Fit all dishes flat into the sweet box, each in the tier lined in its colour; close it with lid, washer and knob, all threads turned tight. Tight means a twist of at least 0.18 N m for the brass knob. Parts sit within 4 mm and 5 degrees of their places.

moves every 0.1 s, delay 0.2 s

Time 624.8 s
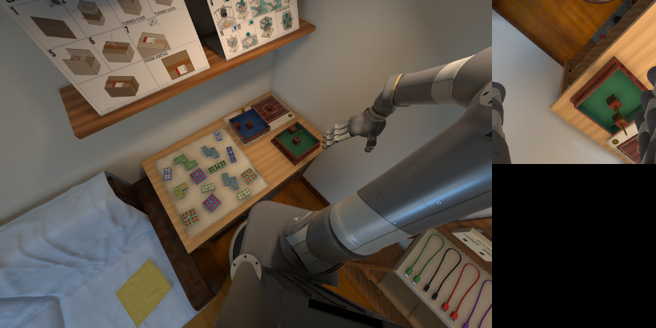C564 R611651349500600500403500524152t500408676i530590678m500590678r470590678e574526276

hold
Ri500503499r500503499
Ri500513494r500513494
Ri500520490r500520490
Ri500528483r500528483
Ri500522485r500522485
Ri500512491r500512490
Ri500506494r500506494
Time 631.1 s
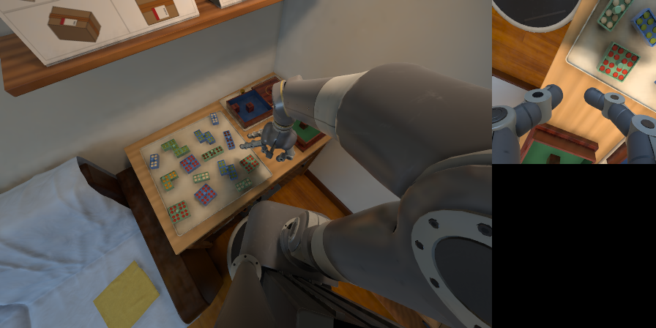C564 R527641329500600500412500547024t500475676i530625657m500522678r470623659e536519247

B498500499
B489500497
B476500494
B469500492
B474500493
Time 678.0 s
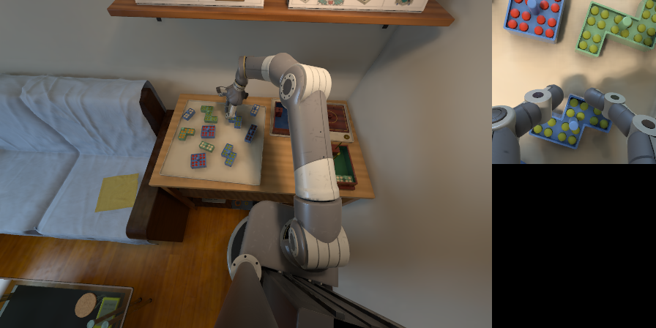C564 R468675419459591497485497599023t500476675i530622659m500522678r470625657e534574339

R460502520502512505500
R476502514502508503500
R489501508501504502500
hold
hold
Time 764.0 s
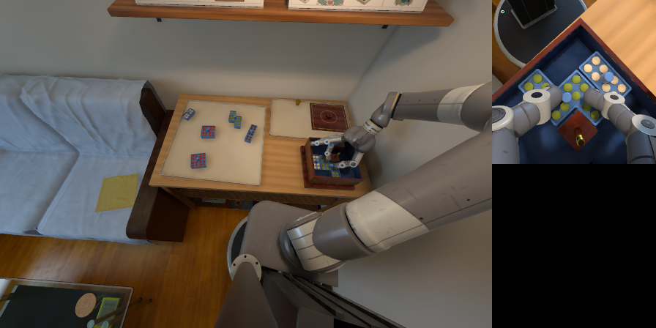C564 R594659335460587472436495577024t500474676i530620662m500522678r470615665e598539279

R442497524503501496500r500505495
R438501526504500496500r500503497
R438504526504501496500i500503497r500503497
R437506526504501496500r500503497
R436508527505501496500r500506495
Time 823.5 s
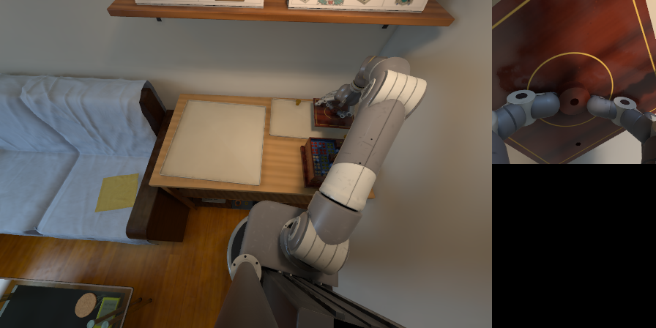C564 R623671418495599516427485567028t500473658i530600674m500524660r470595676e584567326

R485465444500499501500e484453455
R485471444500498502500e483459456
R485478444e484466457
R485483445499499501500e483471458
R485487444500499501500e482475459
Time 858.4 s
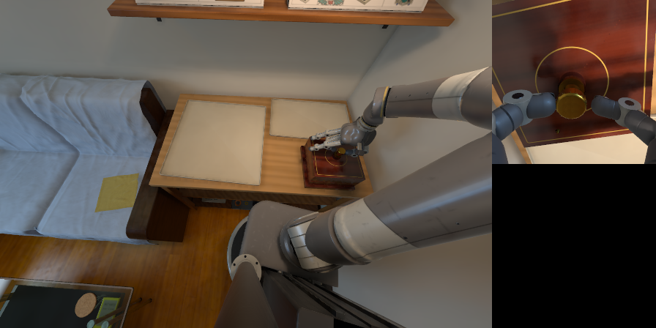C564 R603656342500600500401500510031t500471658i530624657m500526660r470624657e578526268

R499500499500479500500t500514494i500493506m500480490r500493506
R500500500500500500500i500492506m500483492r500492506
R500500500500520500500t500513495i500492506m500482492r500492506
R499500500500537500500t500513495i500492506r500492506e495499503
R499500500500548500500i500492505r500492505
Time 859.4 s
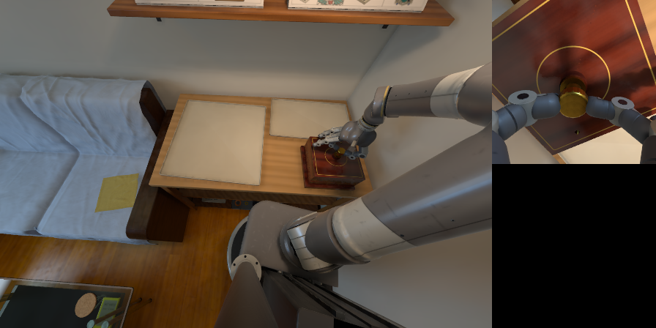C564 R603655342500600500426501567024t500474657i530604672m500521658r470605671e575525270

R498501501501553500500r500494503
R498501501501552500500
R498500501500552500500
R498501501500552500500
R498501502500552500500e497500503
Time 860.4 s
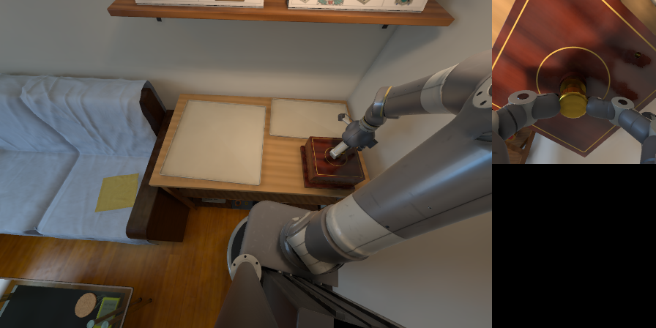C564 R604656342500600500590500543024t500475657i530599675m500521658r470595676e569524274

R499501502500550500500
R500501502500550500500
R500501502500550500500
R500501502500550500500
R500501502500550500500e499500502
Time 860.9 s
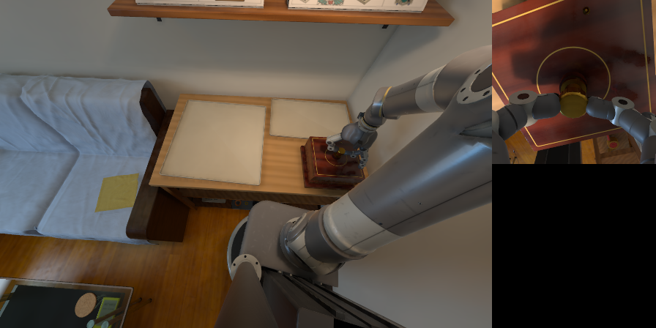C564 R603656341500600500582500443024t500475657i530599675m500522658r470595676e565524276

R500501502500550500500
R501501501500550500500
R501501501499544500500t500507497m500489495
R501501501499534500500t500501500m500498500
R501501501500521500500t500499500m500501500
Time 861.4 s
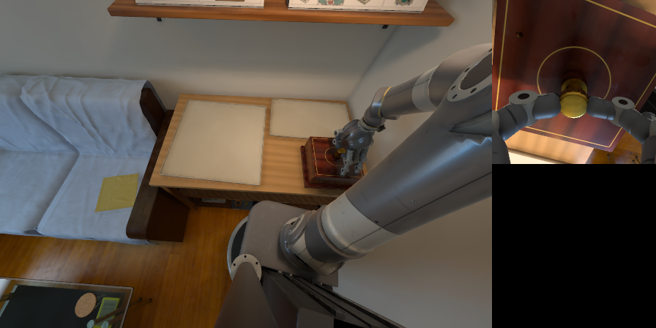C564 R603656342500600500506500400024t500475657i530599675m500522658r470595676e563524277

R501501500500509500500t500497500m500502500
Rt500496500m500502500
Rt500495500i500506497m500504500r500507497
Rt500495501i500514491m500505501r500517491
Rt500497501i500518488r500517490
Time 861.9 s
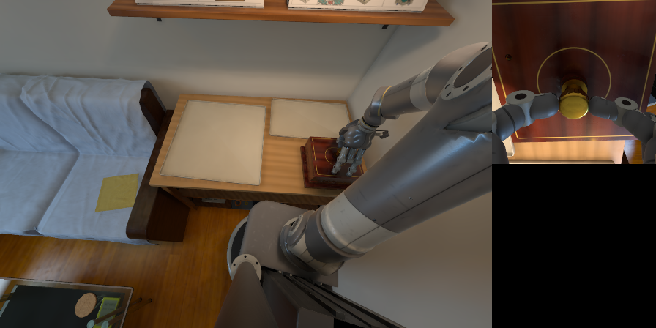C564 R603656342500600500486500401031t500471657i530601674m500526658r470596676e563524277

Ri500516489r500514490
R500500500500492500500i500512491m500501501r500511492
R500500500500481500500i500507494m500500501r500512491
R500500500500468500500i500504496r500509493
R501499500500457500500i500503497
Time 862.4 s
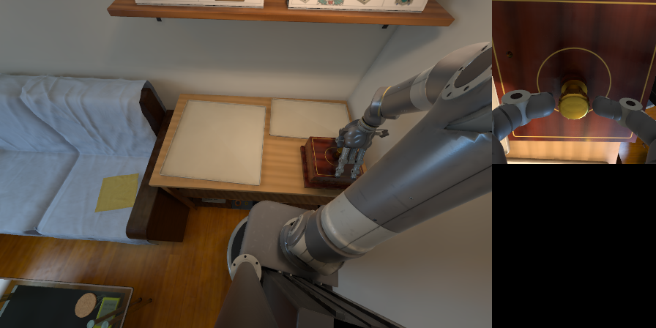C564 R603656342500600500500500400039t500468658i530622660m500530660r470620661e563524277

R501499500500452500500r500502498
R500500500500451500500
R500500501500451500500e507500496
R500500501500450500500r500503498
R501500500500450500500
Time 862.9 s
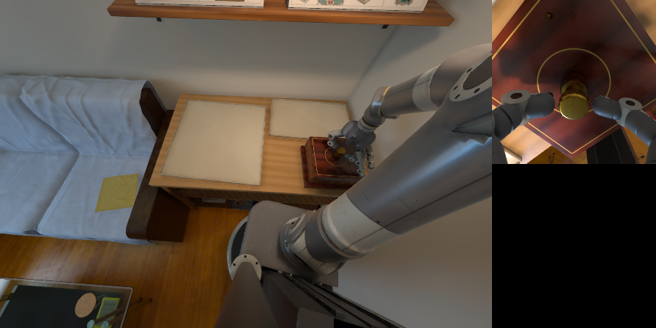C564 R603656342500600500578499437038t500468658i530624657m500529660r470622659e565524276

R500500500500451500500r500502498
R500500500500451501500
R500500500500450501500
R500500501500450500500
R500500501500451500500
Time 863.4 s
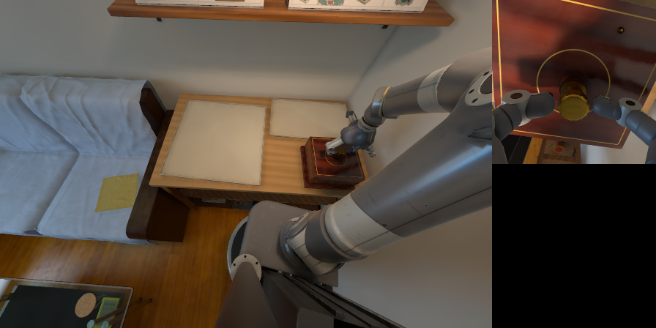C564 R603656342500600500596500527038t500468658i530624657m500529660r470625657e568524275

R500500500500451500500
R500500500500451500500
R499500500500450500500e508501495
R499500500500448500500
R500500500500448500500
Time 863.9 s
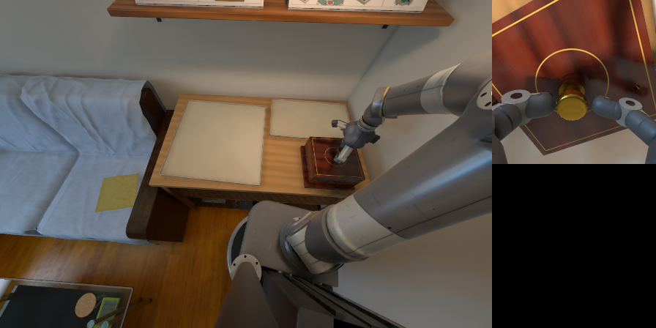C564 R603656342500600500534500594038t500468658i530624657m500529660r470625657e571524273

R500500500500448500500
R500500500500449500500
R500500500499448500500
R499500500499448500500
R499500500500448500500e510502493
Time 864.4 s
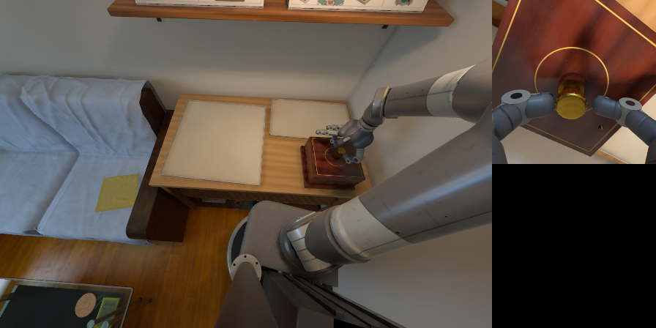C564 R603656342500600500448500585038t500468658i530624657m500529660r470625657e573525271

R500500499500449500500t500507500m500493500
R500500498500449500500t500501500m500498500
R500500499500452500500t500505498i500497503m500492497r500496503
R500500500500463500500t500499500i500501500m500495500r500499500
R500500500500477500500t500499500r500501499
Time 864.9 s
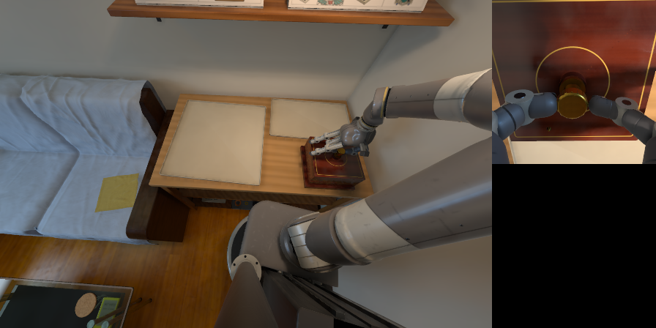C564 R603656342500600500400500494031t500471658i530624657m500525660r470624657e579526267

R500500500500498500500t500501500i500501499m500499500r500502498
R500500500500518500500t500506497i500497502m500490495r500498502
R500500501500536500500t500512495i500494505m500483490r500493506
R500500501500547500500t500513494i500491507m500480489r500492506
R500500500500551500500t500514494i500493505m500480490r500492506
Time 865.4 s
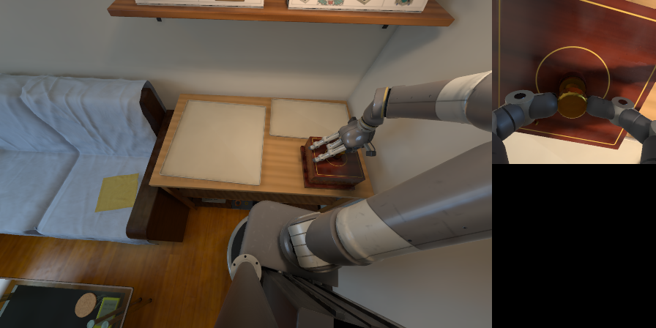C564 R603656342500600500400500504025t500472657i530619662m500521658r470622659e578526268

R500500500500552500500i500495504m500480490r500492506
R500499500500552500500i500498501r500492505
R500500500500552500500t500514494r500492505e495499503
R499500500500552500500i500501499r500492505
R499500500500552500500r500493504
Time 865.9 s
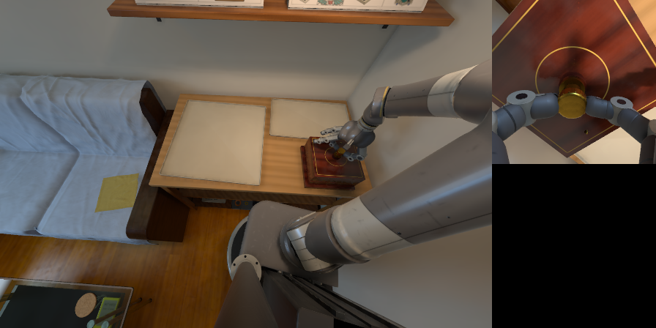C564 R603656342500600500448500585024t500473657i530605672m500520659r470609668e574525271

R499500500500552500500r500493504
R499500500500552500500i500504497m500480490r500493504
R499500501500551500500
R499500501500550500500t500513494r500494503
R499500501500550500500
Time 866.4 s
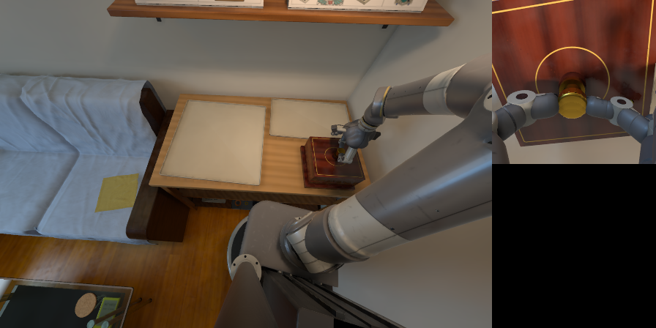C564 R604656342500600499543500590024t500473657i530602674m500520659r470599674e570525274

R499500501500550499500
R498500501500550499500
R499500502500550500500e497500501
R499500502500549500500
R499500502500549500500
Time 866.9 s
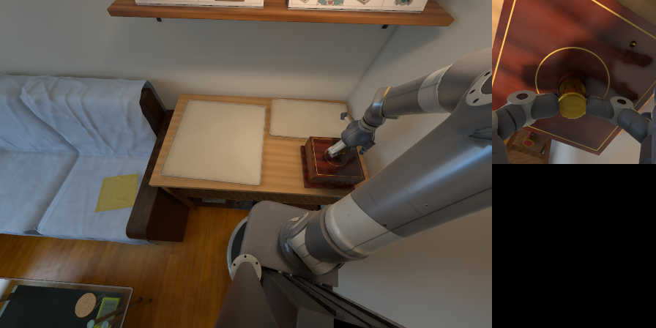C564 R604656342500600500599500517024t500474657i530602674m500521659r470595676e567524275

R499500502500550499500m500481490
R499500502500549499500
R499500502500549500500
R500500502500550500500
R500500502500549500500
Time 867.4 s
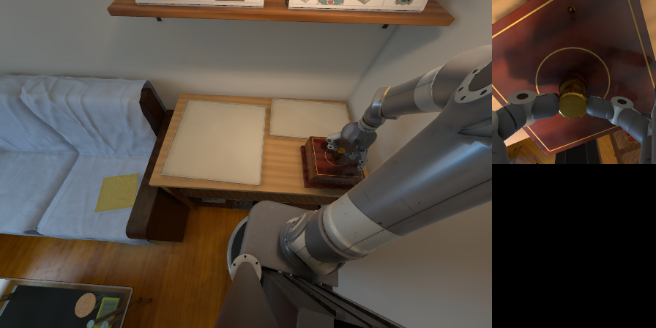C564 R603656341500600500571500430024t500474657i530602674m500521659r470595676e564524276

R500500502500549500500
R500500502500545500500t500507497i500504498m500487495
R500500502500534500500t500501499i500501500m500497499
R501500501500518500500t500499500m500501500e502500500
R501500501500498500500t500497500m500501500
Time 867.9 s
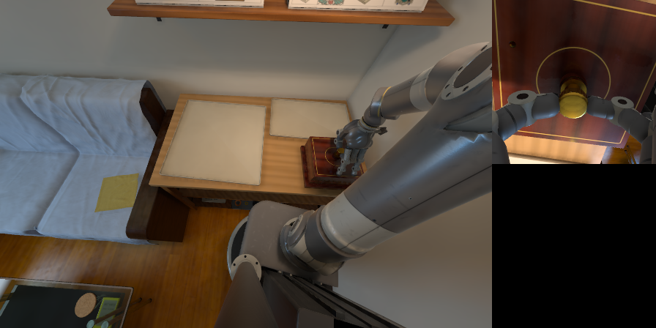C564 R603656342500600500495500400025t500474657i530603673m500522659r470595676e562524278

R501501501500479500500t500496500m500502500
R501501500500463500500t500494501i500505497m500505500r500505498
R501500500500454500500t500496501i500509495m500505500r500517491
R500500500500451500500i500513491m500505500r500520488
R500500500500450500500i500516488m500502500r500518488
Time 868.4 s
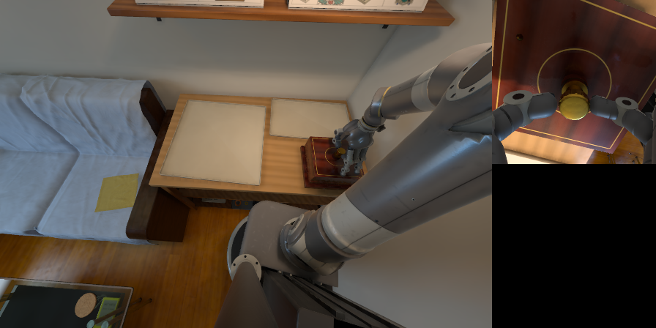C564 R603656342500600500538500408036t500469658i530604673m500528660r470601673e564524277

R500500500500450500500i500512491r500514490
R500500501500450500500i500510492r500509493
R500500501500450500500t500501500r500506495
R500500500500451500500i500505496e508501497
R500500500500451500500i500505496r500505496
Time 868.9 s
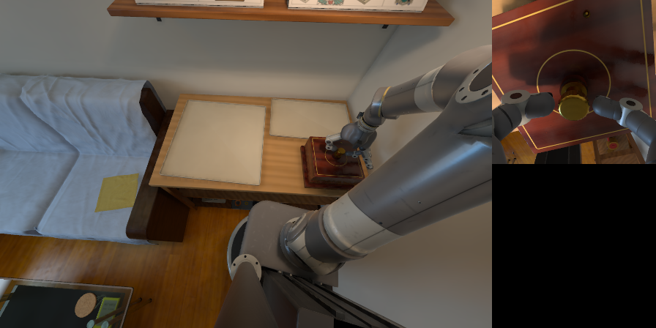C564 R603656342500600500598500478039t500468658i530615665m500530660r470621660e566524276

R501500500500451500500i500505496
R499500501499450500500i500505496r500504497
R500500501499450500500i500505496r500501499
R500500500500451500500i500505495
R500500500500450500500
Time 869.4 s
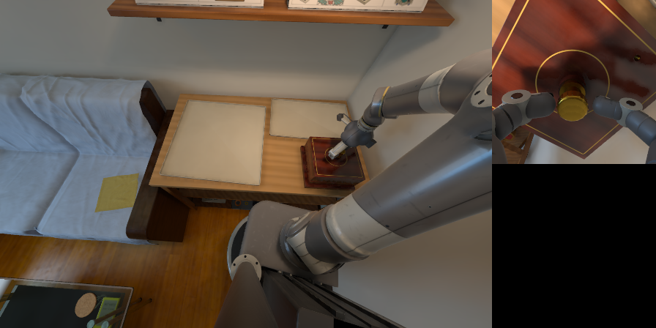C564 R603656342500600500575500567038t500468658i530621660m500530660r470625656e569524274

R499499500500449500500
R499500500500448500500r500502498e509501495
R500500500500448500500
R500500500500449500500
R499500500499448500500
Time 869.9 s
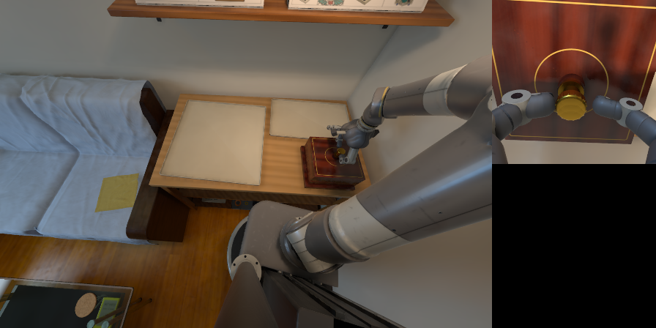C564 R603656342501600500496500600038t500468658i530625657m500530660r470623659e572525272

R499500500499448500500
R500500500500448500500
R500500499500449501500t500502500m500499500r500502498
R500500499500449500500t500510500m500490500e511503493
R500500500500449500500t500502499i500499501m500496499r500501499
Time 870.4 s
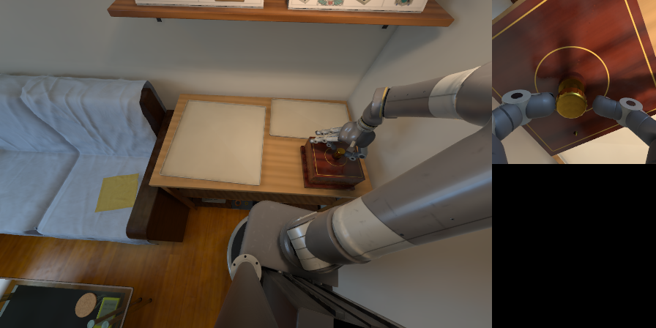C564 R603656342500600500409500542038t500469658i530625656m500530660r470623659e576526270

R500500499500455500500t500499500i500500501m500498500r500502498
R499500500500467500500t500498500m500499500
R499500500500481500500t500504498i500496503m500490496r500501499
R500500500500493500500t500511495i500493506m500482492r500498502
Rt500514494i500493506m500478489r500494505
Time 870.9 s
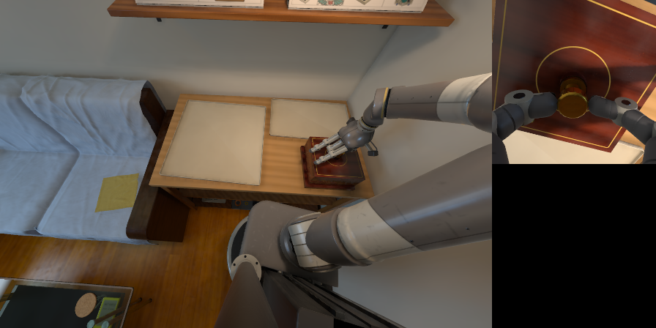C564 R603656342500600500404500473029t500471658i530624658m500523659r470621660e581527267

Rt500513494i500492506m500480490r500492506
Rt500514494i500492506m500479490r500491506
Ri500492506r500493505
Ri500492505r500492505
R501499499i500492505m500479489r500492505
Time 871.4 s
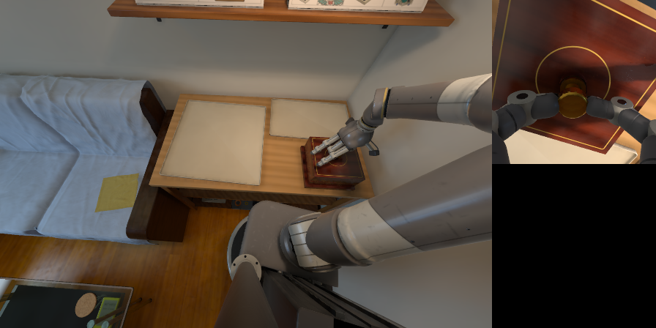C564 R603656342500600500404500472024t500474657i530612667m500521659r470611668e581527267

Rt500513494i500492505
Ri500492505r500495503
Rt500512494i500493504m500480490r500496502
hold
R501499499500501500500
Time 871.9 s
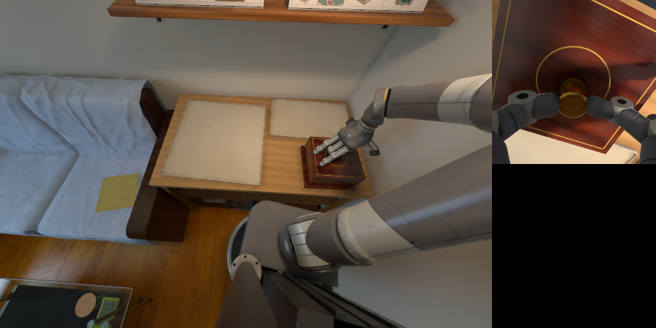C564 R603656342500600500404500472024t500474657i530600674m500521659r470602674e581527267

R501499500500509500500i500498500m500481490r500497501
R501500500500520500500
R501500500500534500500i500498501r500497501
R501499500500546500500i500498501r500497501
R500499500500552500500
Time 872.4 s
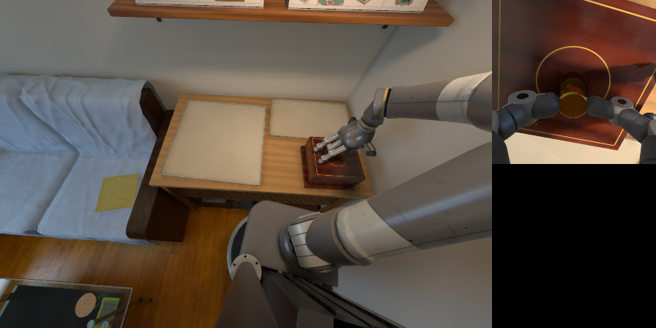C564 R603656342500600500400500501024t500474657i530597675m500521659r470597675e579526268

R500500500500552500500
R500500500500552500500
R500499500500552500500
R500499500500552500500e494499503
R499500500500552500500
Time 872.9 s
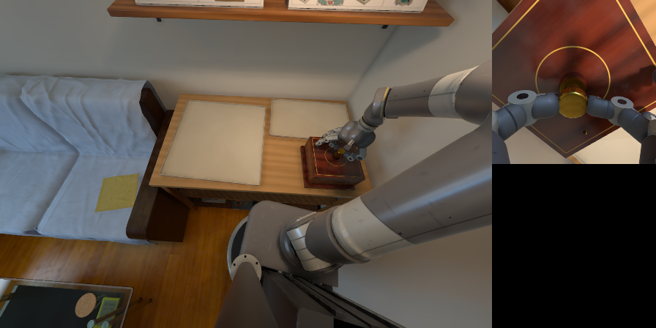C564 R603656342500600500446500584024t500474657i530595676m500521659r470595676e574525271

R499500500500552500500
R499499501500551499500
R499500501500551500500
R499500501500551500500
R499499501500550500500
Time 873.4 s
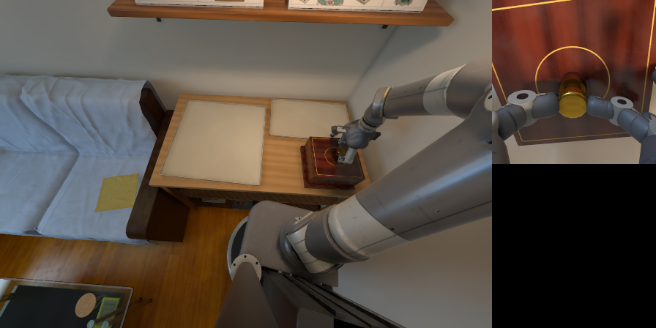C564 R604656342500600500541500591024t500474657i530595676m500521659r470595676e570524273

R499500502500550500500
R499500502500550500500
R500499502500549500500e498500502
R500499502500549500500
R500500502500550500500
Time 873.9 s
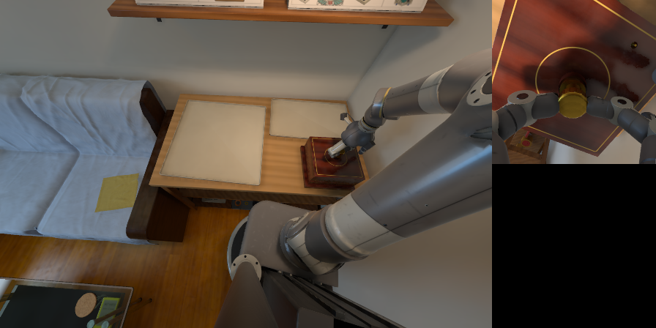C564 R604656342500600500598500519024t500474657i530595676m500521659r470595676e568524275

R500500502500550500500
R500499502499550500500
R501500502499549500500
R501500502500549499500
R501499502500549499500
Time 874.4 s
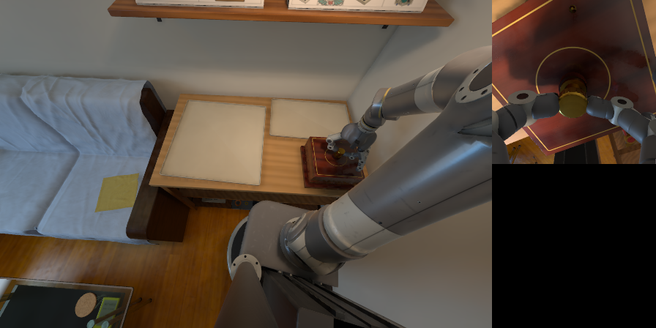C564 R603656341500600500572500431024t500474657i530595676m500521659r470595676e565524276

R501500502500549500500
R502500502500546500500t500507497m500487494
R502499502500536500500t500502499m500496499
R502500501500521500500t500499500m500501500e502501499
R502500501500500500500t500497500m500501500
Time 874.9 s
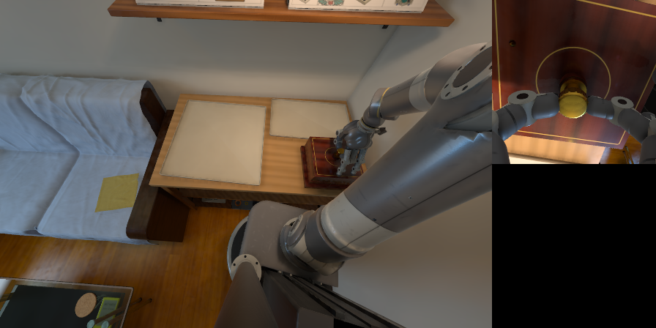C564 R603656342500600500501500400025t500474657i530595676m500522659r470595676e563524278

R502500500500480500500t500496500m500502500
R501500500500464500500t500494500i500504498m500505500r500504498
R501500500500454500500t500496500i500516491m500506499r500515492
R501500500500450500500i500520489m500505500r500520488
R500500500500450500500i500520488m500502500r500519488
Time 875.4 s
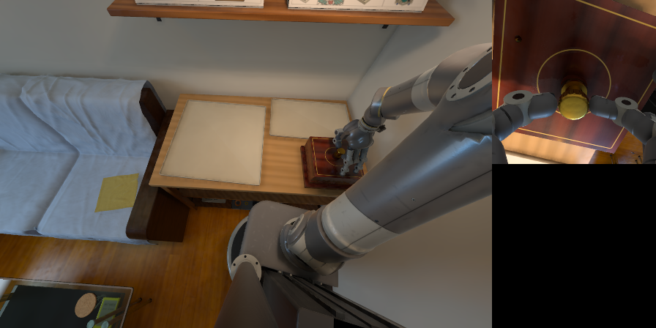C564 R604656342501600500537500407036t500469657i530600674m500528660r470599674e564524277

R500500500500450500500i500515489r500516489
R500500500500451500500t500500501i500508494
R500500501499451500500i500505496r500506495
R500500501499450500500i500504496
R500500501500450501500r500501498e508501496
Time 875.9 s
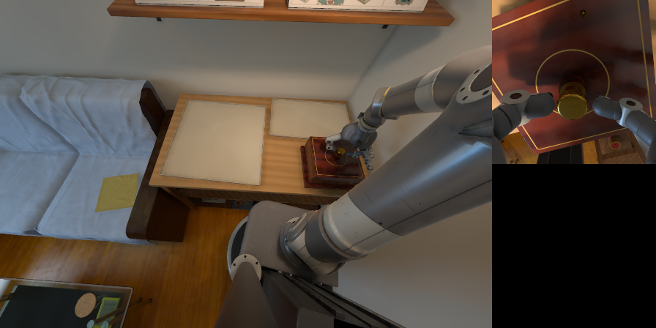C564 R604656342501600500597499476039t500468658i530622660m500530660r470623658e566524276

R500500500500451501500r500504496
R501500500500451500500r500503497
R500500501500450500500r500503497
R499500500500451500500r500503497
R500500500500450500500r500503497
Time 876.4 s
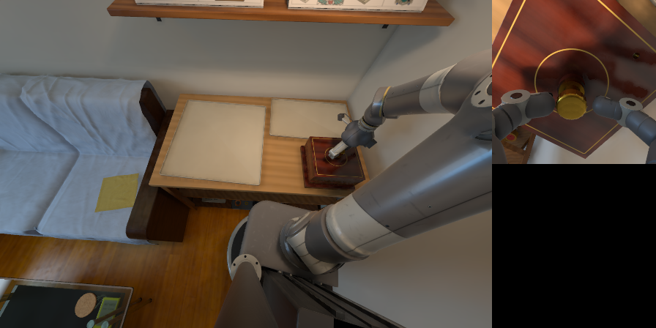C564 R604656342500600500576500565039t500468658i530624657m500530660r470620661e569524274

R500500500500449500500r500503497
R499500501500449500500r500503497e509501495
R499500500500449500500r500503497
R500500499500448500500r500503497
R499500500500448500500
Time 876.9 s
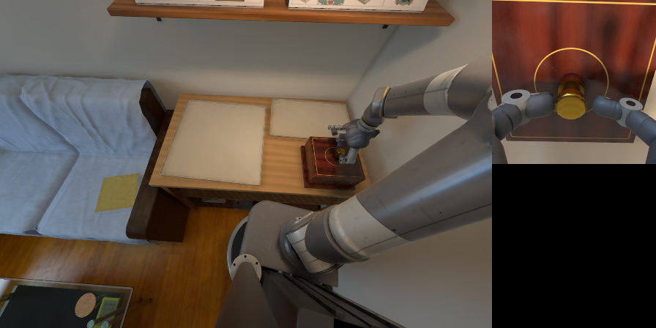C564 R603656342500600500489500599039t500468658i530624657m500530660r470617664e573525272

R499500500499448500500r500505496
R500500500499448500500
R500500500500449500500t500501500r500509492
R500500499500449500500t500510500m500491501
R499500499500449500500t500502499m500498499r500504496e512503493
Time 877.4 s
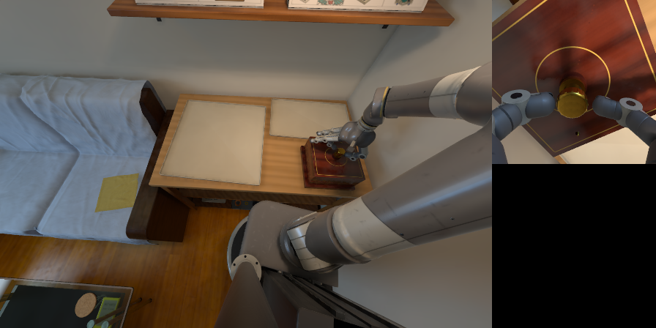C564 R603656342500600500410500544039t500468658i530624657m500530660r470621661e576526270

R500500500500454500500t500502500m500498500
R500500500500466500500t500498500m500495500
R499500500500483500500t500498500m500496501
R500500500500504500500m500495500
R501500500500524500500t500504498i500499501m500495497r500503497
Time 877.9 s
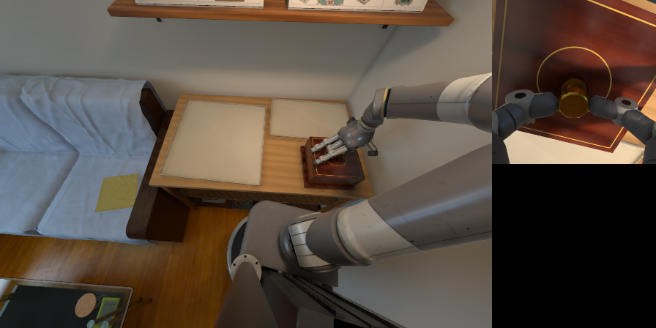C564 R603656342500600500403500475029t500471658i530624657m500523660r470620661e581527267

R501500500500540500500t500510496i500494505m500487493r500500499
R500500501500549500500t500514494i500493506m500479489r500496503
R501500501500552500500t500513494i500492506m500479488r500494504
R501499501500552500500t500514494i500492506m500479489r500495504
R501499501500552500500i500492506m500479489r500497502
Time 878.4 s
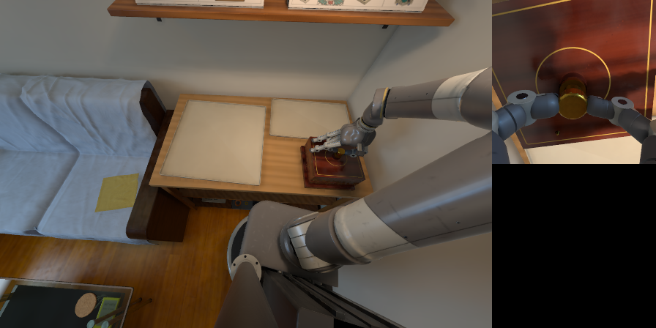C564 R603657342500600500412500547024t500474657i530618662m500521659r470613667e576526270

R501499501500552500500i500492505r500499500
R500499501500552500500i500492505r500499501
R500499501500551500500i500492505r500496502
R500500501501551500500i500492505r500494503e496499502
R500500501501552500500t500513494i500492505r500496502
